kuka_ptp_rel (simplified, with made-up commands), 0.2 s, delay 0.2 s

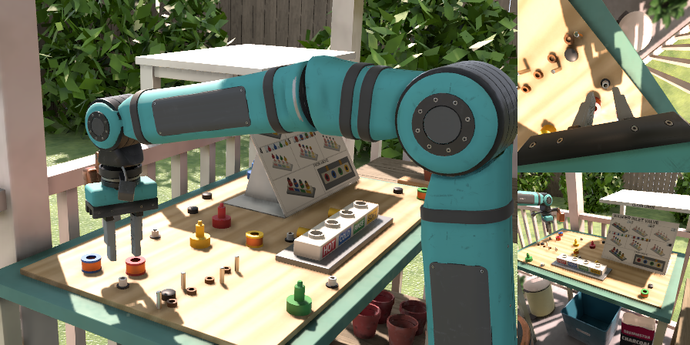R joints -26 3 100 0 77 26, 620 273 79, 0 0 -100, 0 100 0, 32. Base. Camera -384 609 517, 83 -49 -27, -51 -86 2

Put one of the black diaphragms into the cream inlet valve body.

PTP_REL {A1 -0.11, A2 0.27, A3 1.12, A4 0.00, A5 -1.37, A6 0.11}
